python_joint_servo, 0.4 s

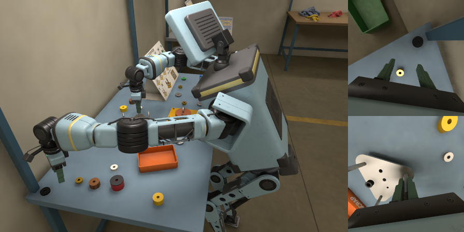R joints 129 1 -96 71 100 -88 46, 538 44 94, 0 -2 -100, 39 -92 2, 10. L joints 136 49 -120 50 -76 80 -124, 620 552 84, 6 9 -99, 85 -53 0, 58. Torso joints 370. Base. Camera -29 984 774, 30 -77 -56, -94 -35 -1
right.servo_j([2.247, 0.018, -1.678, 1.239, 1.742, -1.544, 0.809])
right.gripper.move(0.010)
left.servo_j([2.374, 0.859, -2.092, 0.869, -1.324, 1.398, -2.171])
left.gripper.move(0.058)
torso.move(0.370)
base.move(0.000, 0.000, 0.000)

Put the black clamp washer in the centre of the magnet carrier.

right.servo_j([2.301, 0.132, -1.628, 1.442, 1.782, -1.574, 0.595])
right.gripper.move(0.000)
left.servo_j([2.341, 0.873, -2.090, 0.895, -1.410, 1.237, -2.379])
torso.move(0.371)
